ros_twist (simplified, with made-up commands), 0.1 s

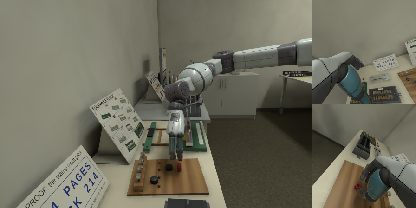R 742 -153 83, 1 0 -100, 36 93 0, 25, tips 21 35 153, 34 81 154, 9 81 154. L 726 150 589, 0 0 -100, -99 -12 0, 119, tips 22 14 152, 30 -130 154, 6 -130 154. Camera 868 541 479, -7 -96 -26, -100 8 -4

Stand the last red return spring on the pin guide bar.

right_twist: {linear: {x: 0.002, y: 0.003, z: -0.003}, angular: {x: 0.00, y: 0.00, z: 0.00}}
right_gripper: {position: 0.025}
right_thumb: {thumb_x: 0.000, thumb_y: 0.000, thumb_z: 0.000}
right_index: {index_x: 0.000, index_y: 0.000, index_z: 0.000}
right_middle: {middle_x: 0.000, middle_y: 0.000, middle_z: 0.000}
left_twist: {linear: {x: 0.000, y: 0.000, z: 0.000}, angular: {x: 0.00, y: 0.00, z: 0.00}}
left_gripper: {position: 0.119}
left_thumb: {thumb_x: 0.000, thumb_y: 0.000, thumb_z: 0.000}
left_index: {index_x: 0.000, index_y: 0.000, index_z: 0.000}
left_middle: {middle_x: 0.000, middle_y: 0.000, middle_z: 0.000}
